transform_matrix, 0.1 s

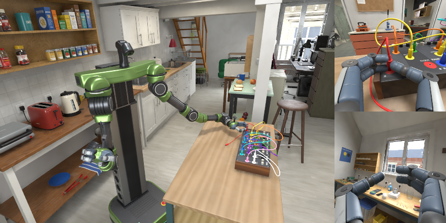R 510 -472 445, 69 -52 50, -68 -70 22, 22, tips 0 -20 130, 12 19 130, -12 19 131. L 540 749 82, 97 23 -6, 22 -97 -13, 2, tips 0 8 126, 12 -11 130, -12 -11 130. Base. Camera 1151 -691 877, -68 62 -39, 69 72 -5
right matrix: -0.234 -0.682 0.693 0.510 0.492 -0.698 -0.521 -0.472 0.839 0.219 0.499 0.445; gripper: 0.022; thumb: 0.000 -0.020 0.130; index: 0.012 0.019 0.130; middle: -0.012 0.019 0.131
left matrix: 0.088 0.221 0.971 0.540 -0.109 -0.967 0.230 0.749 0.990 -0.126 -0.061 0.082; gripper: 0.002; thumb: 0.000 0.008 0.126; index: 0.012 -0.011 0.130; middle: -0.012 -0.011 0.130
base: 0.000 0.000 0.000

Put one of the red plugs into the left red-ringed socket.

right matrix: -0.234 -0.682 0.693 0.510 0.494 -0.697 -0.520 -0.472 0.838 0.221 0.499 0.445; thumb: 0.000 -0.020 0.129
left matrix: 0.084 0.220 0.972 0.540 -0.107 -0.968 0.229 0.749 0.991 -0.123 -0.058 0.081; thumb: 0.000 0.013 0.127; index: 0.012 -0.013 0.129; middle: -0.012 -0.013 0.129
